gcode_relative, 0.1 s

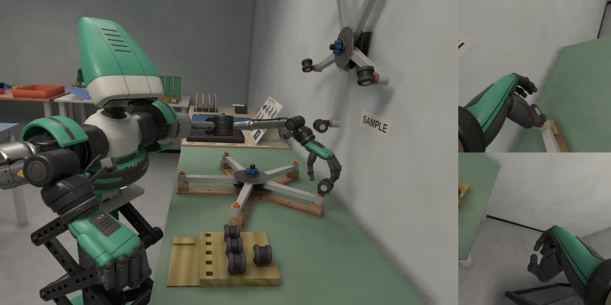R 481 -401 207, 0 0 -100, 99 10 0, 2, tips 18 35 107, 18 60 108, 6 44 75, -10 40 66, -21 39 60. L 677 375 171, 17 -5 -98, -96 20 -18, 57, tips 16 -11 125, 21 -82 126, 6 -84 126, -13 -82 121, -27 -81 109. Base. Camera 811 -723 590, -40 86 -31, 90 43 6

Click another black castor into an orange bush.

T2 G91 G1 X-4.7 Y-22.5 Z-2.5 A0.0 B0.0 C-2.9 S55.1
T2 M100 (middle) 0.2 1.1 0.0
